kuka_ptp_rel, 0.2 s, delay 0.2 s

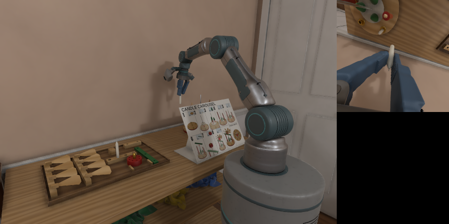R joints 8 40 62 4 67 -17, 746 -80 283, 21 4 -98, -15 99 1, 12. Torso joints 154. Base. Camera -388 686 507, 83 -49 -25, -51 -86 0

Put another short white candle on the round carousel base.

PTP_REL {A1 3.28, A2 4.10, A3 -8.32, A4 -0.74, A5 4.16, A6 2.72}
GRIP(0.4)
